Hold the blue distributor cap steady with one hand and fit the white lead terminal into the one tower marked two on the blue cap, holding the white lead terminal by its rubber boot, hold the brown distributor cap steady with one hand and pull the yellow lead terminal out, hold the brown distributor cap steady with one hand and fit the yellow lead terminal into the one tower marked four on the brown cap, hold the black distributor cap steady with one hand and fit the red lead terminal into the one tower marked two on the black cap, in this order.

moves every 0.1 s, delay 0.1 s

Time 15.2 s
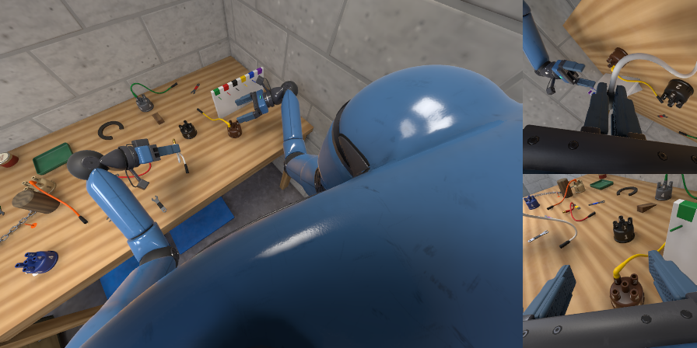C563 R474646397407534487486500599094e534641326 L427632339558555560423560520011e428645248

R461498468500495500500 L499500499469470468500
R458498465500494500500 L499500499469470468500
R459498465500494500500 L500499499469471468500
R459498467500494500500 L501499500469471468500
R459498467500494501500 L501500500469470468500
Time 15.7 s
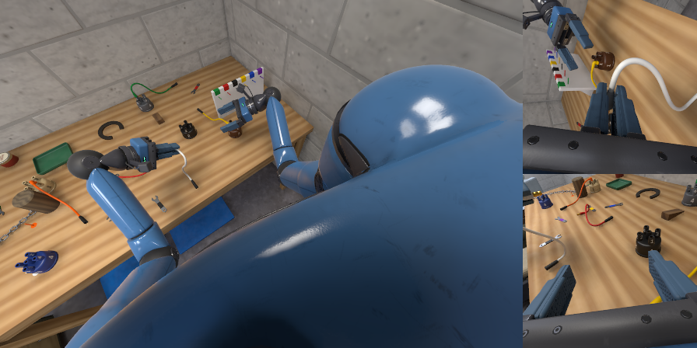C563 R455645381409535479477500597094e527645318 L427632339559555559480581445011e428645248

R459499466500494501500 L500500500469470468500
R460499466500495500500 L500500500469470468500
R459498466500495500500 L500499500469471468500
R459498466500494500500 L491499494478477472500
R460498466500494500500 L475497483495486479500
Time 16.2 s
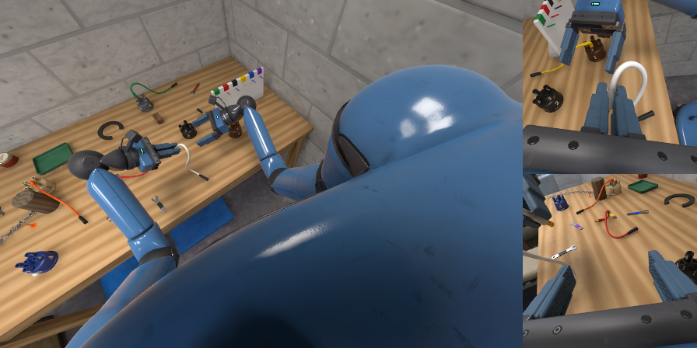C563 R435645364411534470468500595094e519647312 L427632339558555560551533420011e428645248

R460498467500494500500 L463496475507492483500
R459498466500494500500 L459495473511495485500
R459498466500495501500 L459495473512495485500
R459498466500495501500 L460496474511495485500
R470499475500496500500 L460496474511495486500
